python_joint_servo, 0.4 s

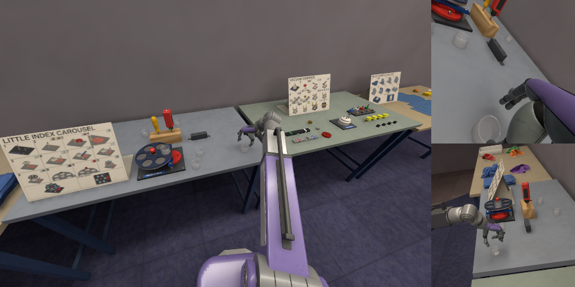R joints 15 101 105 31 -81 -57, 677 -62 71, 0 1 -100, 74 67 0, 61, tips 15 10 122, 24 86 123, 7 86 123, -9 31 78, -18 32 70. Torso joints 507. Base. Camera 40 164 644, 74 -6 -67, -8 -100 0
arm.servo_j([0.263, 1.767, 0.105, 0.544, -1.409, -0.987])
arm.gripper.move(0.061)
arm.move_thumb(0.015, 0.010, 0.122)
arm.move_index(0.024, 0.086, 0.123)
arm.move_middle(0.007, 0.086, 0.123)
arm.move_ring(-0.009, 0.031, 0.078)
arm.move_little(-0.018, 0.032, 0.070)
torso.move(0.507)
base.move(0.000, 0.000, 0.000)

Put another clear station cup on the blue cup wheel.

arm.servo_j([0.262, 1.751, 0.103, 0.541, -1.391, -0.996])
arm.move_index(0.023, 0.086, 0.123)
arm.move_little(-0.018, 0.033, 0.071)
